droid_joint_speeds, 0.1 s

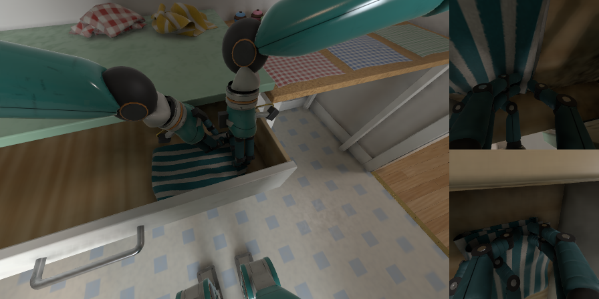R joints 62 38 -84 89 80 -69 -116, 350 -109 695, -24 7 -97, -97 0 24, 9, tips 0 -14 145, 12 13 146, -12 12 146. L joints 68 27 -95 83 59 -27 -101, 427 -73 702, 18 -54 -82, 98 -1 22, 10, tips 0 14 145, 12 -13 147, -12 -13 146. Torso joints 487. Base. Head -17 57. Camera 174 -21 1031, 52 -16 -84, -30 -95 0

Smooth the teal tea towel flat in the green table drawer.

[0.00, 0.00, 0.00, 0.00, 0.00, 0.00, 0.00, 0.87, 0.000, 0.000, 0.000, 0.000, 0.000, 0.000, 0.000, 0.000, 0.000, 0.03, 0.02, 0.01, 0.03, 0.02, -0.02, 0.00, 0.92, 0.000, 0.000, 0.000, 0.000, 0.000, 0.000, 0.000, 0.000, 0.000, 0.000, 0.000, 0.000, 0.00, 0.00, 0.00]
